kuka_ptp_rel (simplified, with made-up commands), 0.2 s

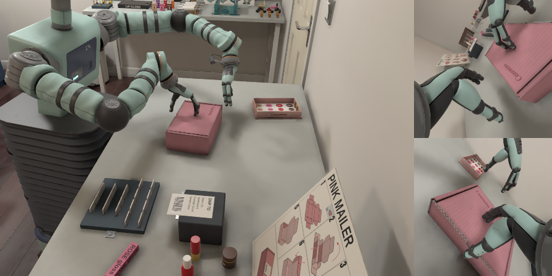R joints 83 30 -63 109 84 -115 116, 486 29 91, -7 -1 -100, 98 17 -7, 77, tips 13 -5 104, 18 85 105, 3 84 105. L joints 92 53 -76 72 138 -60 -47, 638 111 123, 21 -7 -97, -7 99 -8, 80, tips 13 7 104, 18 -86 105, 3 -85 105. Torso joints 182. Base. Camera 848 -1016 726, -21 80 -56, 97 26 1

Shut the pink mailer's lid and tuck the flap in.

R: PTP_REL {A1 -0.01, A2 -0.25, A3 0.07, A4 -1.18, A5 1.34, A6 0.28, A7 -0.79}
R: GRIP(77.2)
L: PTP_REL {A1 0.02, A2 0.08, A3 0.10, A4 -0.08, A5 0.13, A6 -0.21, A7 -0.02}
L: GRIP(80.0)
